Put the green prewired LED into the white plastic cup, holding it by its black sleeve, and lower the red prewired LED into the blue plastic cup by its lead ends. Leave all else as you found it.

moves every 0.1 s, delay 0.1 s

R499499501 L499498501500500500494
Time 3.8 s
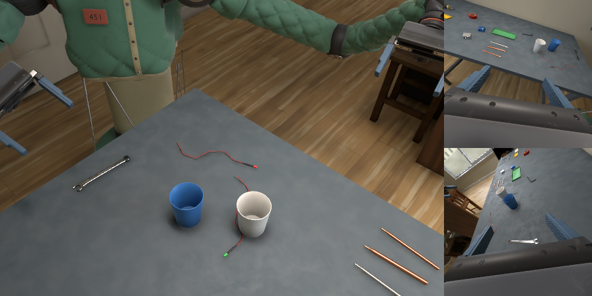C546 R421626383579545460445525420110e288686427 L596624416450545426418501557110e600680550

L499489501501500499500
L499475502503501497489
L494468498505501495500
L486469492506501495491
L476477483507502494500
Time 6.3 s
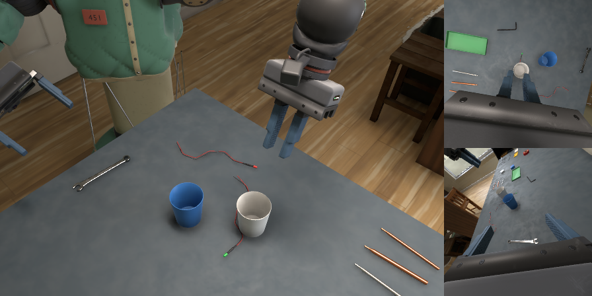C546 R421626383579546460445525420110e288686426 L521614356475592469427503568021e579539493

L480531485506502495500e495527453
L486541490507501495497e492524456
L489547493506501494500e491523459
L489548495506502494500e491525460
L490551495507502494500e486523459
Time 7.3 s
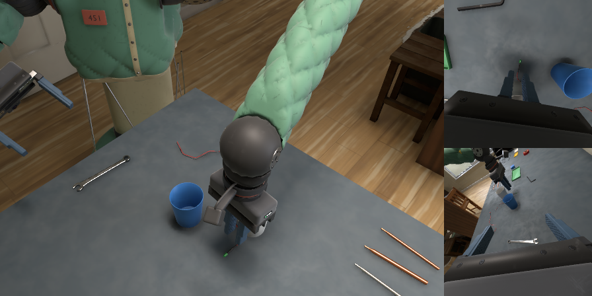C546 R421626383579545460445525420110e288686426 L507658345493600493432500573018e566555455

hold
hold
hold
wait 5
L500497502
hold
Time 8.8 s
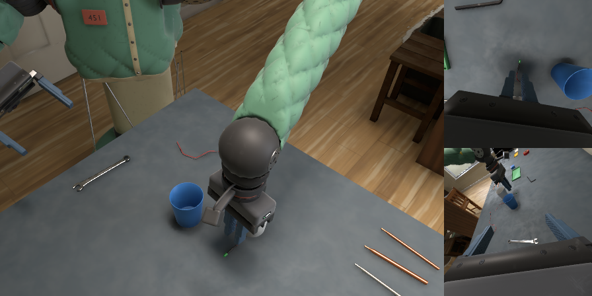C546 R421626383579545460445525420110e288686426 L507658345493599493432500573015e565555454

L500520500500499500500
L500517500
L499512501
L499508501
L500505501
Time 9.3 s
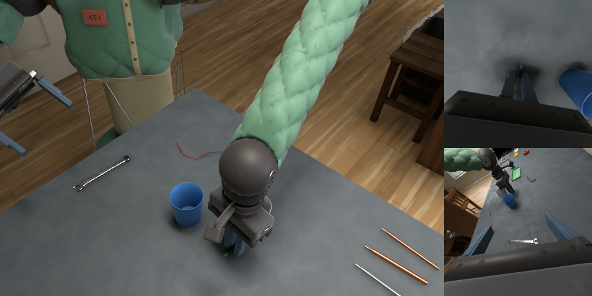C546 R421626383579545460445525420110e288686426 L507669345493599493431500572015e565558451

hold
hold
L500503501500500500485
hold
hold
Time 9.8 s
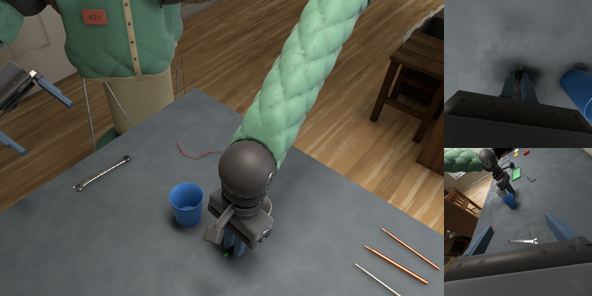C546 R421626383579545460445525420110e288686426 L507669345493599493431500572011e565559451

hold
hold
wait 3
L497492500
L494481500e497500497
L492467500e499499500
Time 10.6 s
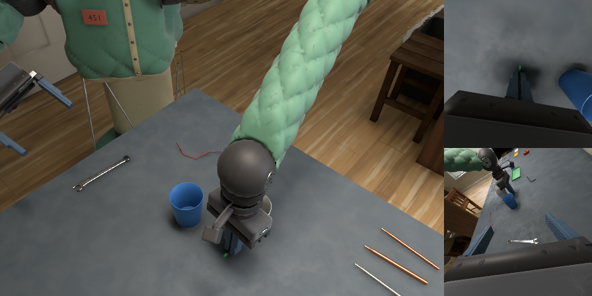C546 R421626383579546460445525420110e288686426 L506666345493599493431500572003e564558451

L492459501e505504502
L496455501e505502503
L502457502e500495504
L507462506502500498500e497491504
L511472511504500496500
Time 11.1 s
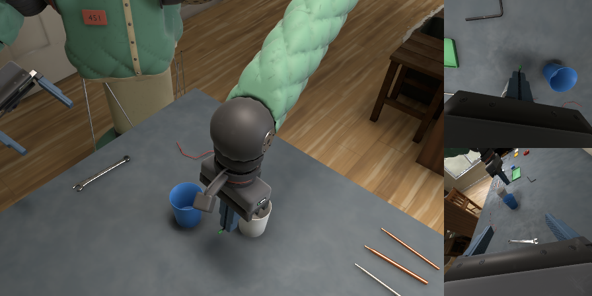C546 R421626383579545460445525420110e288686426 L505644346494600494431500572003e567553457

L517486518507500493500
L521498523509501491500e500502498
L519503522508501491500e505512495
L516505518507500493500e503511494
L508503510504500496500e498505493
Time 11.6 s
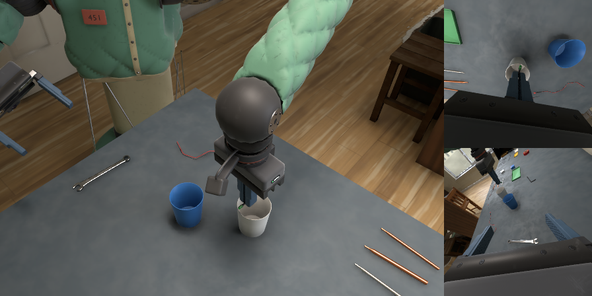C546 R421626383579545460445525420110e288686426 L515642355507600507431500573003e569553460

L502500504
hold
hold
hold
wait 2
L499499501
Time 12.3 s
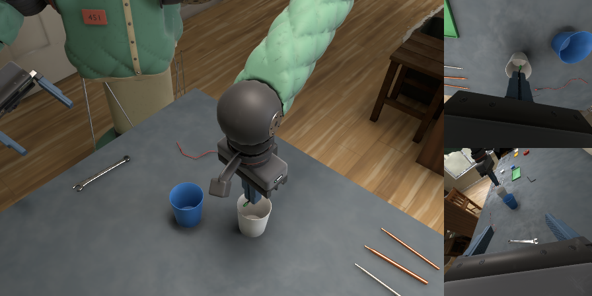C546 R421626383579545460445525420110e288686426 L515643356509599508432500573003e569553460

hold
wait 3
L499506501501500499500
L499515502502500498500
L500522502502500497500
L501524503502500497500
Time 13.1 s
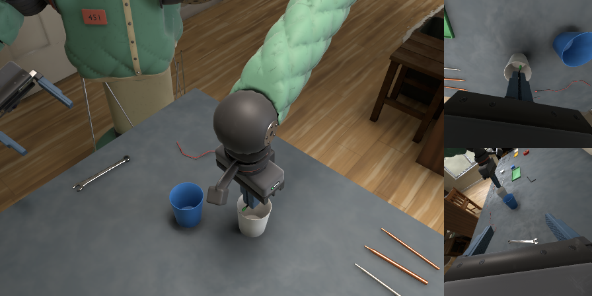C546 R421626383579545460445525420110e288686426 L515649357511599510432500573003e567554457

L501523503e496514486
L502520503e499515488
L503518504e500513490
L502518504500500500500e499512490
L501514503
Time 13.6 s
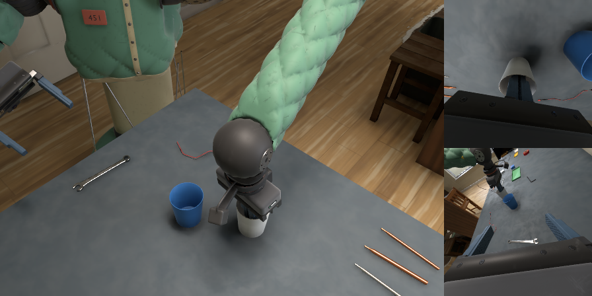C546 R421626383579545460445525420110e288686426 L516661358513598512432500573003e568559454

L501510502500500500510
hold
hold
L500499501
hold
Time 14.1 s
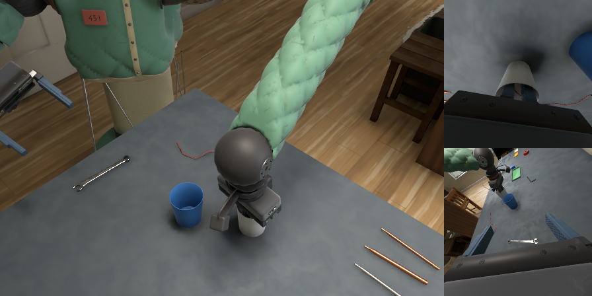C546 R421626383579545460445525420110e288686426 L516664358513598512432500573013e568560453

hold
hold
hold
hold
hold
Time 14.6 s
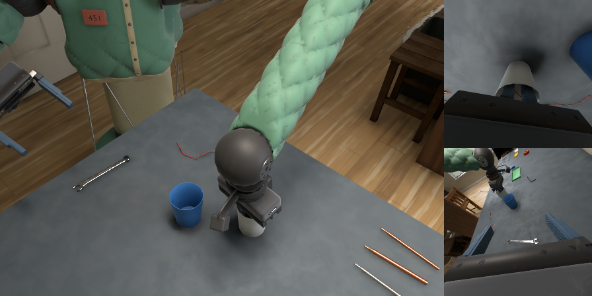C546 R421626383579545460445525420110e288686426 L517664358513598512432500573013e568560453

hold
L498488500
L497477499
L496468498
L495462497e493492498
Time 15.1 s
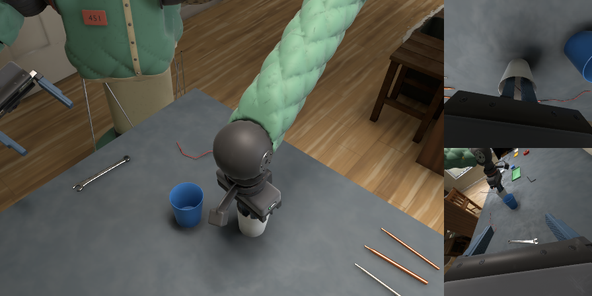C546 R421626383579545460445525420110e288686426 L516658358513598512432500573013e567558454

L496457498499499501500e496492501
L499454499498498502513e499490507
L502455502494496503500e505491514
R502499502500500500491 L504459504491494505530
R511505508501503503500 L507463506489492506500
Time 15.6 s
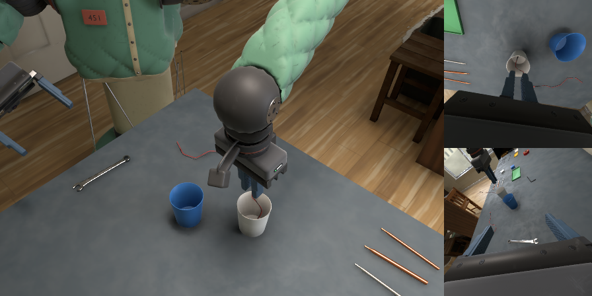C546 R421626383580545460445525420107e288686426 L515633357507600504427502569036e570549465

R522512514503505507481 L509467508488490507524
R532517519504507509500 L513473510487489507500
R538521523505509511486 L517478512487489507514e526509532
R539522525505510511500 L519485515487490507500
R539522525506510512487 L521489518487490508515
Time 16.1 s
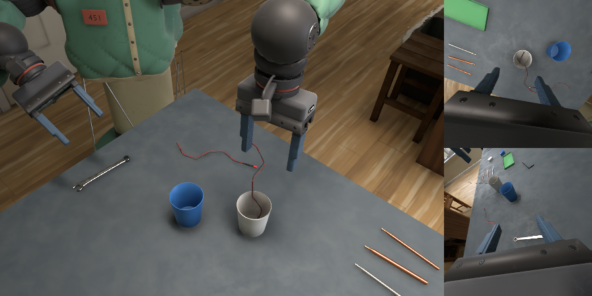C546 R436635392566559454433521429074e302684416 L522620362497598483416507554074e581549481

R538522525506509512500 L522492521487490507500
R538521526505509512486e547472470 L524494522487489507514
R537521526505509511500e536450467 L525496522487489507500
R537521525506510511487e537440467 L526496522487490507506
R537521526506509511500e544441471 L525497522488490507500
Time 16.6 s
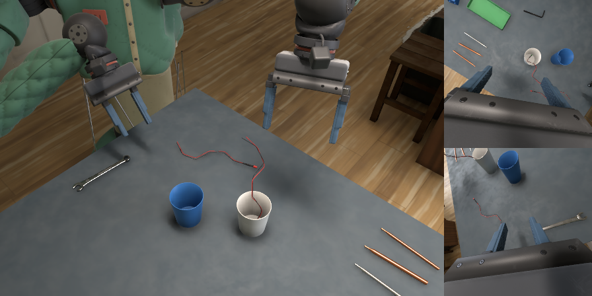C546 R458648406543576451417511445037e329670399 L536618373490590457406505534110e598561506

R536520525506509511492e548441476 L525497521488490507500
R529517521505507510500e543448483 L520497518490491506500
R521511516504505507500e531455489 L514497514492494504500
R509505508502503503500e516475495 L505497507496497501500
R502500503e504493498 L500498502499499500500
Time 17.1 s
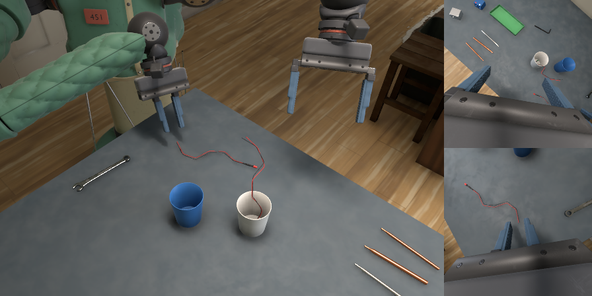C546 R474658416522585453409499458026e353638387 L547617382489579439402500519109e609582527

R498499501 L498498500
R499498501 L500498502
L500498502
hold
R499499501
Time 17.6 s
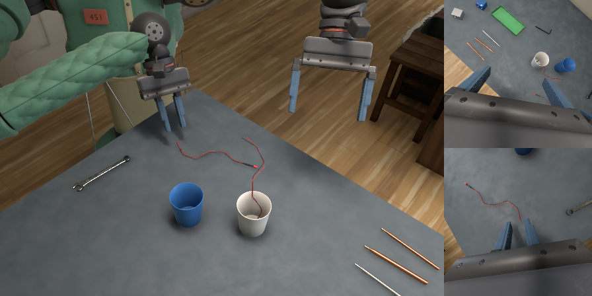C546 R474658417522586453409500458026e353637387 L547617382489579440402500518109e610582528

R498499501
R498498501
L498498501
R499498501
hold
hold
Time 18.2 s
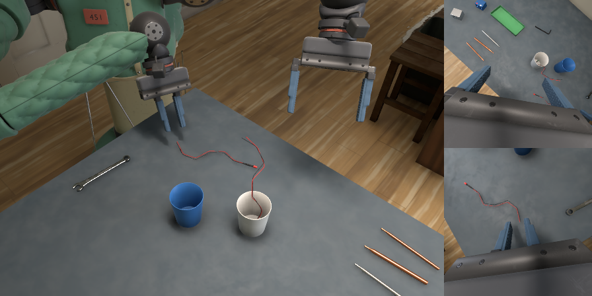C546 R474658417522586453409500458026e353637387 L547617382489579440402500518109e609582528

R500504498e496492499
R501510494500499500500e491483498
R502514491e492491499
R503516490500499500500e496506501
R502514493
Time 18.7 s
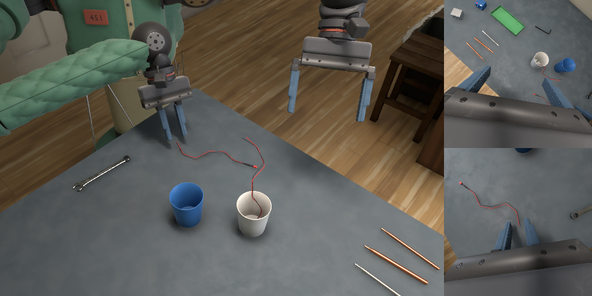C546 R475663414522586453410500457026e351633386 L547617382489579440402500518109e609582528

R500511497
R499508499
R499505500
R499503500500499500474
hold
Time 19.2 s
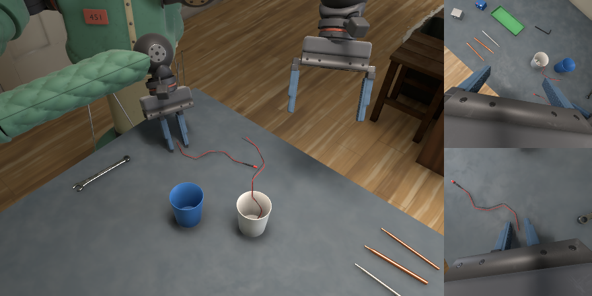C546 R476668412523585453410500456026e349636387 L547617382489579440402500518109e609582528

hold
hold
hold
hold
hold
hold
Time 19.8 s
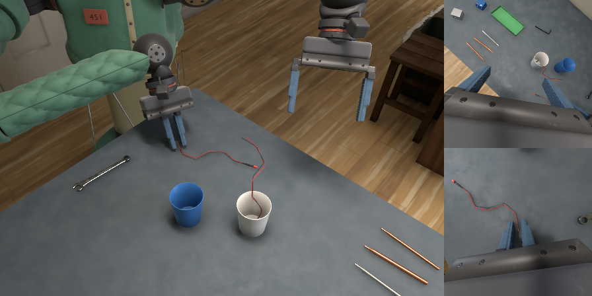C546 R475668412523585453410500456000e349636387 L547617382489579440402500518109e609582528

R500503500
hold
hold
R501489498
R502473497
R502458497
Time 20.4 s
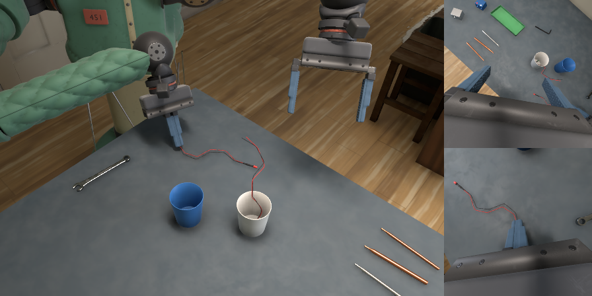C546 R476663411523586454411500455000e350633386 L547617382489579440402500518109e609582528

R502450496
R503447496
R503447496499500499500e507469498
R503449496
R502447495e506467501
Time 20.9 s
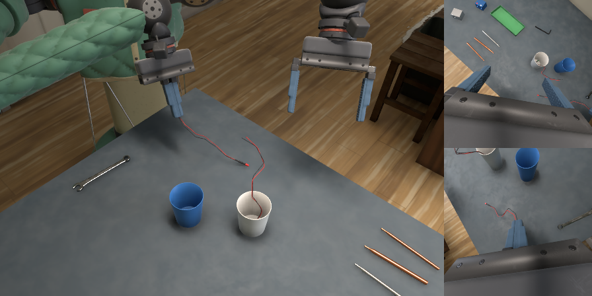C546 R478635408523585453410500456000e353617386 L547617382489579440402500518109e609582528

R502450493e497448504
R501452490499500500500e490432509
R499455487e490448509
R498459483e494473506
R497465476500500499500
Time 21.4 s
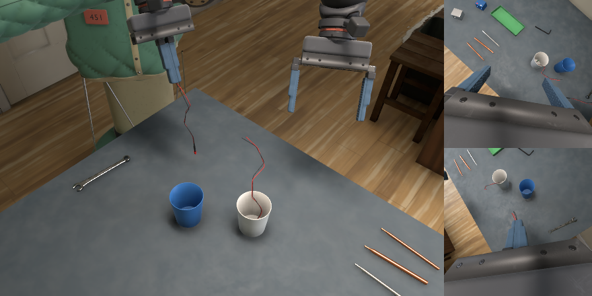C546 R479611402523585452410500455000e349590389 L547617382489579440402500518109e609582528

R496471471
R494477468499500499500
R493482468
R493485470
R494487471
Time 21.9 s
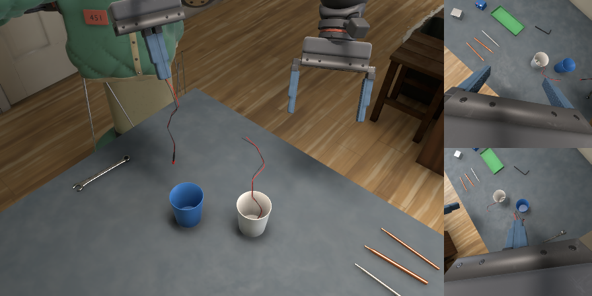C546 R476599384524584452410500455000e344587390 L547617382489579440402500518109e609582528

R495490475
R495491478
R495493483
R496494487
R497495492
